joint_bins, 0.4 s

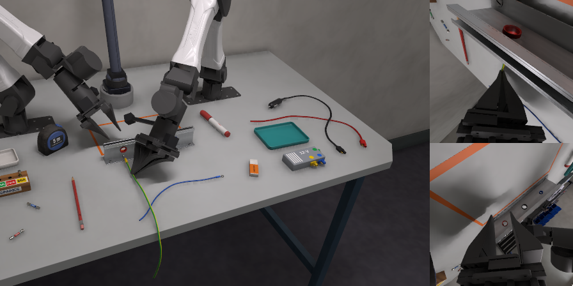R joints 56 -34 160 9 102 61, 206 -79 835, 55 45 -70, -1 84 54, 34. L joints 44 22 114 2 82 54, 357 -72 819, 38 -56 -74, 0 80 -60, 2. Camera 1165 -366 1533, -69 44 -58, 47 88 11

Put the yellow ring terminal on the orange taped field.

128 128 128 128 128 128 117 127 121 136 126 128 130 0
